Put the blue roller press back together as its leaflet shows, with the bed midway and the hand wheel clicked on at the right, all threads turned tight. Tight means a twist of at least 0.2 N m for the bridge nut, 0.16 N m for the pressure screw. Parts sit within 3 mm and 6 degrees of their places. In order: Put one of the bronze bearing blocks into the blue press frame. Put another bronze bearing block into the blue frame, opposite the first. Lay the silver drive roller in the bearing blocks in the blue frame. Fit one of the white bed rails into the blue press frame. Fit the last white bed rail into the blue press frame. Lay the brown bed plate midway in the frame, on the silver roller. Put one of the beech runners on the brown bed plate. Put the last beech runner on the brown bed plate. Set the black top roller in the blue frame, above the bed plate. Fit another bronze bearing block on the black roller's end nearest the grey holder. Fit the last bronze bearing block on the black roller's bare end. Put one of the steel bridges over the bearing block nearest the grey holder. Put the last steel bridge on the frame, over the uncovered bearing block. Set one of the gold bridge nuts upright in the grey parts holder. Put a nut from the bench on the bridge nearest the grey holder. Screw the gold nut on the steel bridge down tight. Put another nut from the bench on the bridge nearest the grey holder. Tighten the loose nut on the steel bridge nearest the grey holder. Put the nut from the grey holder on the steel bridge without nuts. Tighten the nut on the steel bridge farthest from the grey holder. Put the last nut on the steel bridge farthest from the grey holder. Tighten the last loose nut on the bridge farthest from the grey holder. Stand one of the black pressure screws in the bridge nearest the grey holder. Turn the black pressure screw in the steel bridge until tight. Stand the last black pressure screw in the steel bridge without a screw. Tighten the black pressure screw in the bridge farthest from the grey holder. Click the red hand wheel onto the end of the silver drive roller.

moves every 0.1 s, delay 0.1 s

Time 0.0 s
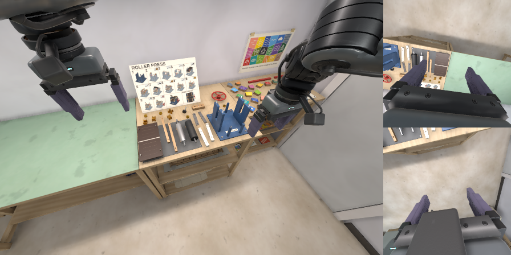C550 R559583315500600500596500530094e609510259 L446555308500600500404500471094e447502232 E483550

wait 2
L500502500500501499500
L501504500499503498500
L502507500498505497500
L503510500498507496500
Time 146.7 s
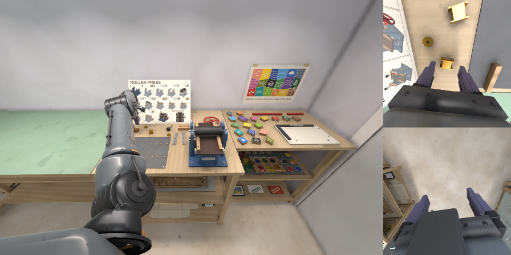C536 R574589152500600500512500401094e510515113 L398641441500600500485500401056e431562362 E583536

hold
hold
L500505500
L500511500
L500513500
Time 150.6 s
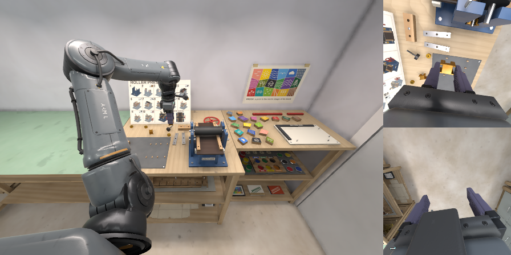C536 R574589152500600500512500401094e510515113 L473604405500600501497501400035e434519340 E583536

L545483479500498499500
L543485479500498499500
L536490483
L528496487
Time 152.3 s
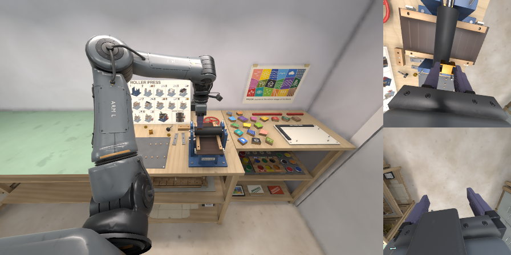C536 R574589152500600500512500401094e510515113 L512598384500600500501500400035e448516342 E583536

L516510477
L510519486
L504526495
L500526500
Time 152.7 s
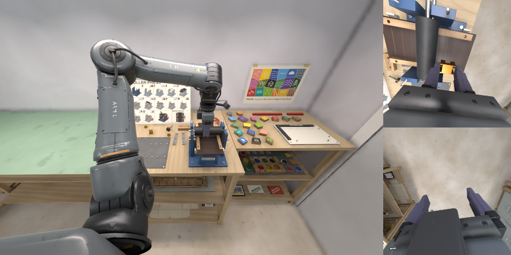C536 R574589152500600500512500401094e510515113 L517606376500600500501500400035e449520346 E583536

L500520502500500500500
L500511503
L499504503
L500501503
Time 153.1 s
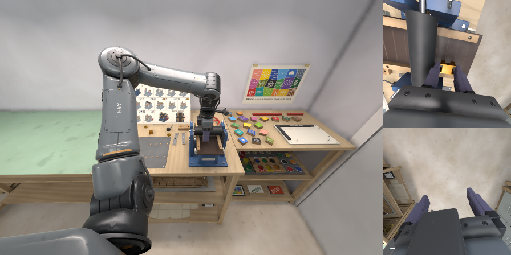C536 R574589152500600500512500401094e510515113 L517612376500600500501500400035e450523348 E583536

L500500503
L500500502
L500500502
L500500503
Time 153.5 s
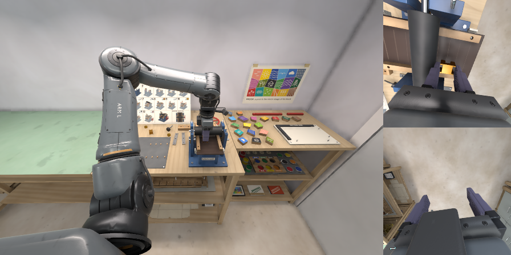C536 R574589152500600500512500401094e510515113 L517612377500600500501500400035e450523349 E583536

hold
L500500503
hold
hold
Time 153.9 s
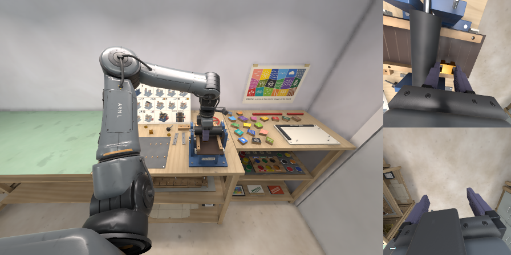C536 R574589152500600500512500401094e510515113 L517612378500600500501500400035e450523349 E583536

hold
L501500502
hold
L500500502
L500500502
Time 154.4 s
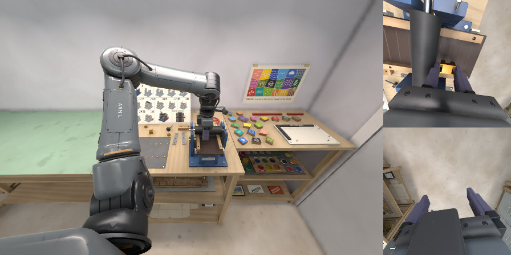C536 R574589152500600500512500401094e510515113 L517612379500600500501500400035e450523349 E583536

hold
hold
hold
L500492496
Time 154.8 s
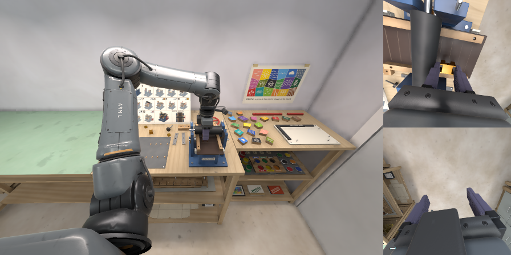C536 R574589152500600500512500401094e510515113 L517612379500600500500500400035e450523349 E583536

L500483492
L499472495
L496467501
L489474513
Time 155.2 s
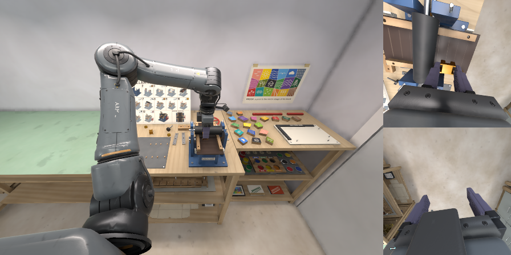C536 R574589152500600500512500401094e510515113 L517605377500600500501500400035e449520346 E583536

L482487524
L478496527
L476500525
L474503520
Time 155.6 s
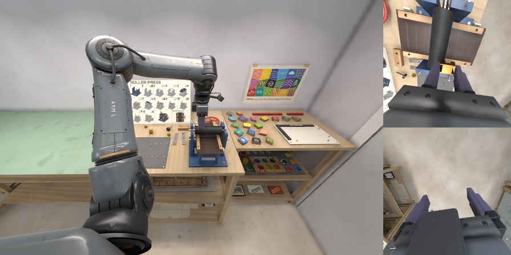C536 R574589152500600500512500401094e510515112 L510598385500600500500500400035e448517342 E583536

L474504513
L483503506
hold
hold
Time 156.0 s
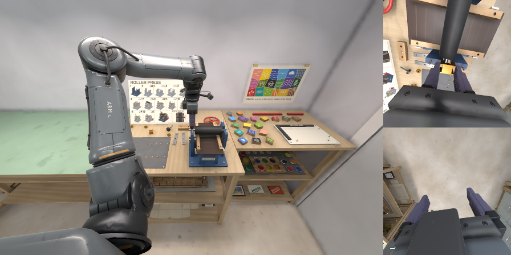C536 R574589152500600500512500401094e510515112 L500599392500600500501500400035e443517342 E583536

hold
hold
L501503501
L502507501500500501500
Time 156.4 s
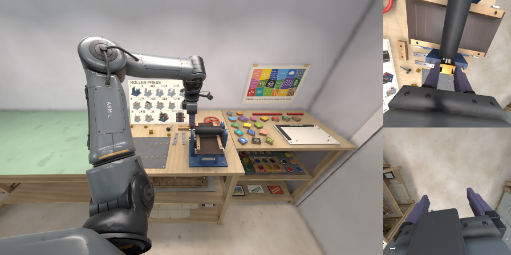C536 R574589152500600500512500401094e510515113 L500600392500600500500500400035e444517342 E583536

L501507500
L501504500
L500504500
L500504500
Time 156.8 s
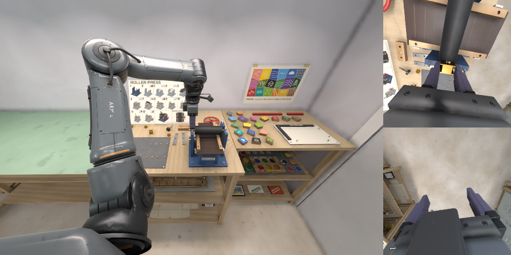C536 R574589152500600500512500401094e510515113 L501602392499600500501500400035e444518343 E583536

hold
hold
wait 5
L501503500
L501506500
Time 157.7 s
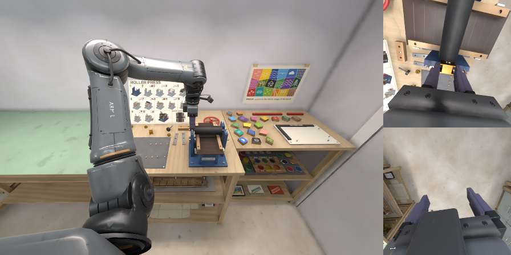C536 R574589152500600500512500401094e510515113 L501603392499600500501500400035e444519343 E583536

L501507500
L501506500500500499510
L501504501500500499509
hold
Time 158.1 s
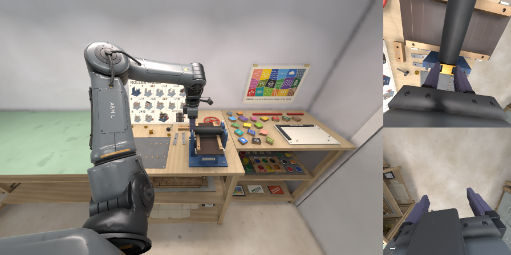C536 R574589152500600500512500401094e510515112 L501606392499600500501500400035e444520344 E583536

L501500500
hold
hold
hold
hold
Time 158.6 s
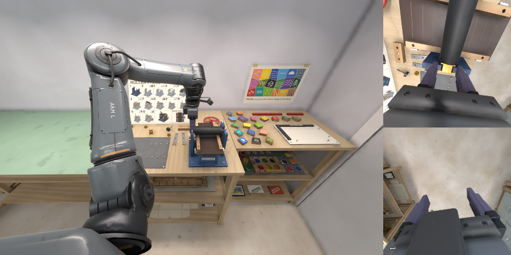C536 R574589152500600500512500401094e510515113 L501606392500600500501500400044e443520345 E583536

hold
L500490500
L500480500
L498478502
L494484504
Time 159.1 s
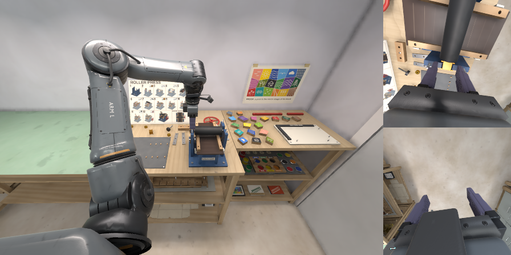C536 R574589152500600500512500401094e510515113 L501602392500600500501500400044e444518343 E583536

L485494509500499500500
L475505514500498500500
L467513519500497500500
L462518522500496500500
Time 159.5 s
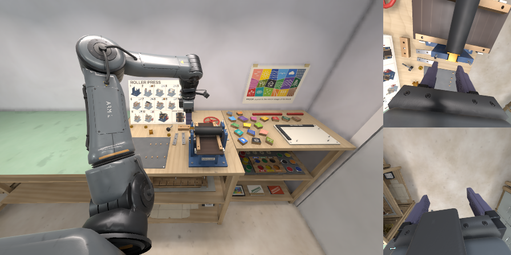C536 R574589152500600500512500401094e510515112 L494599396500600500502500400044e442517341 E583536

L460521523500496500500
L460522523500496500512
L460521523500495501500
L460521524501495501500
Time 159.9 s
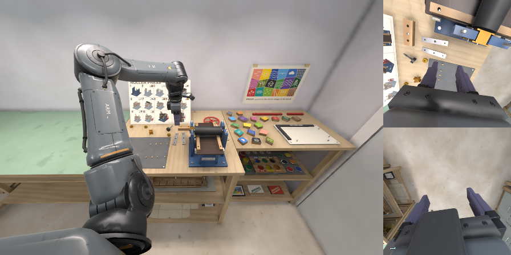C536 R574589152500600500512500401094e510515112 L477608406500600499508499400044e436521343 E583536

L460522524501495500500
L460522523500495500500
L460521523500495500500
L460521523501495500500e495518511
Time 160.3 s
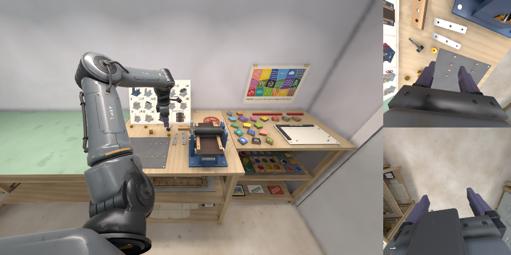C536 R574589152500600500512500401094e510515112 L459617416500600499516499401056e434527347 E583536

L460522523501496500500e496521513
L461522523501496500500
L462523523501495500500
L462524522500495501500
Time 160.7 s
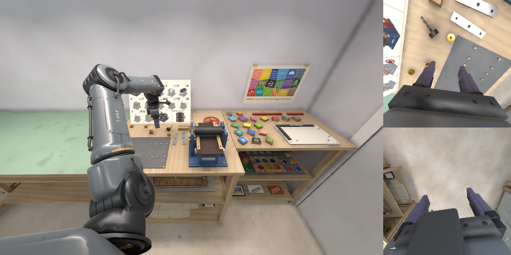C536 R574589152500600500512500401094e510515112 L442627427500600500523499403056e432536352 E583536

L468523518500497501500
L476521514
L487519509501499500500
L495516504
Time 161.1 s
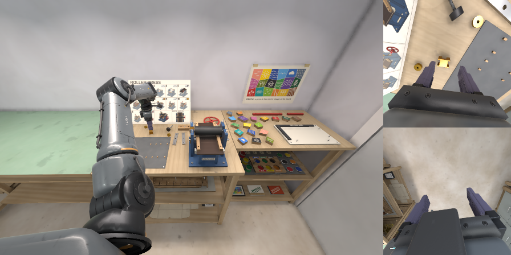C536 R574589152500600500512500401094e510515112 L427637435500600499527499404056e435547359 E583536

L499510501
L500503500
hold
hold
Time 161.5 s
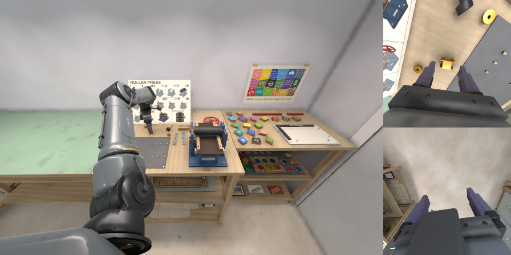C536 R574589152500600500512500401094e510515113 L426642436500600500528500404056e434550360 E583536

hold
L500505500
L500510500
L500512500
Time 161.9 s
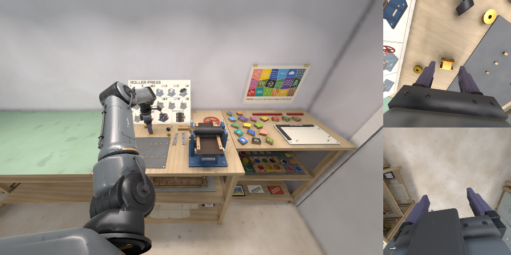C536 R574589152500600500512500401094e510515113 L426643436500600500528500404056e434550360 E583536

L500511500
L500507500
hold
hold
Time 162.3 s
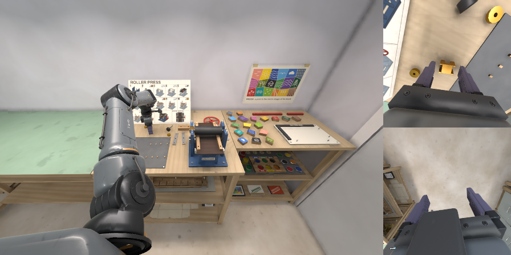C536 R574589152500600500512500401094e510515113 L426647436500600500528500404056e434552360 E583536

L500500500500499500460
L500500500500499500460
L500500500500500500460
hold
L500500500500500500460
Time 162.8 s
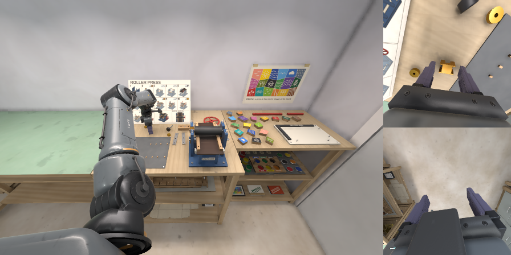C536 R574589152500600500512500401094e510515113 L426647436500600500529500404046e434552360 E583536

L500500500500500500461
hold
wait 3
L501490500
L503480499
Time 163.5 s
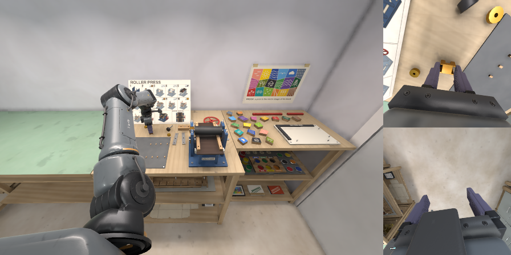C536 R574589152500600500512500401094e510515113 L426647436500600500529500404035e434552360 E583536

L510474497
L520472493500501500500
L529468489500502500500e501477491
L534466487499502500500
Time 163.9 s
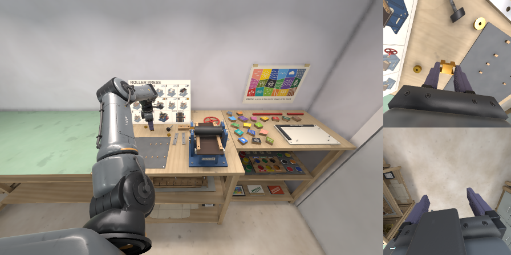C536 R574589152500600500512500401094e510515113 L431636434500600500528501404035e434544358 E583536

L536466487499503499500
L538466486499503499500
L539467486500503500500
L540469486500504500500
